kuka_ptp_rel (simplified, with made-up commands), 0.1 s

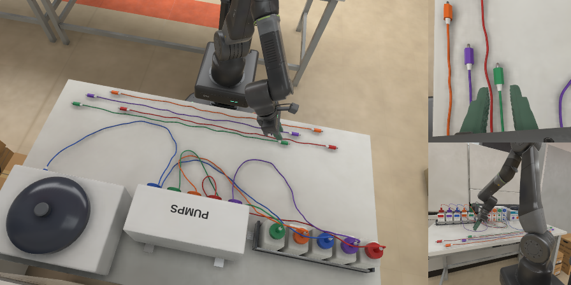R joints -28 21 101 36 49 -84, 405 238 70, 0 50 -87, 100 1 1, 24. Torso joints 347. Base. Camera 967 61 972, -46 -4 -89, -20 98 6

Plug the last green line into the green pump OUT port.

PTP_REL {A1 -0.59, A2 1.05, A3 0.15, A4 0.62, A5 -1.26, A6 -0.43}
